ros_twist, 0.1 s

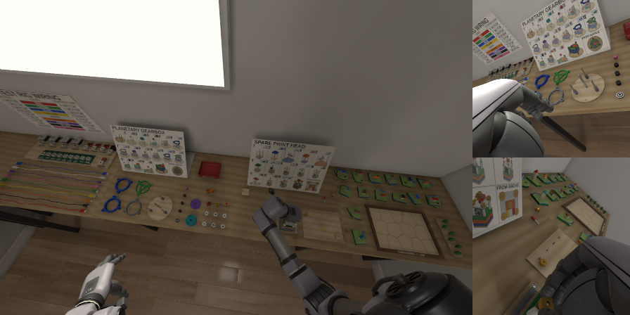R 289 -351 105, 1 0 -100, -42 -91 -1, 9, tips 14 35 124, 22 60 126, 5 58 125, -12 42 57, -27 39 52. L 369 320 271, 0 0 -100, -100 0 0, 96, tips 15 12 123, 26 -105 124, 5 -106 125, -16 -106 122, -40 -102 103. Base. Head -28 58. Camera 221 -32 961, 47 -25 -85, -47 -88 0

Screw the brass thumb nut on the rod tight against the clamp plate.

right_twist: {linear: {x: -0.002, y: -0.007, z: -0.003}, angular: {x: -0.03, y: 0.01, z: -0.06}}
right_gripper: {position: 0.000}
right_thumb: {thumb_x: 0.000, thumb_y: 0.000, thumb_z: 0.000}
right_index: {index_x: 0.000, index_y: 0.000, index_z: 0.000}
right_middle: {middle_x: 0.000, middle_y: 0.000, middle_z: 0.000}
right_ring: {ring_x: 0.000, ring_y: 0.000, ring_z: 0.000}
right_little: {little_x: 0.000, little_y: 0.000, little_z: 0.000}
left_twist: {linear: {x: 0.000, y: 0.000, z: 0.000}, angular: {x: 0.00, y: 0.00, z: 0.00}}
left_gripper: {position: 0.096}
left_thumb: {thumb_x: 0.000, thumb_y: 0.000, thumb_z: 0.000}
left_index: {index_x: 0.000, index_y: 0.000, index_z: 0.000}
left_middle: {middle_x: 0.000, middle_y: 0.000, middle_z: 0.000}
left_ring: {ring_x: 0.000, ring_y: 0.000, ring_z: 0.000}
left_little: {little_x: 0.000, little_y: 0.000, little_z: 0.000}
cmd_vel: {linear: {x: 0.000, y: 0.000}, angular: {z: 0.00}}
head: {pan: 0.00, tilt: 0.00}
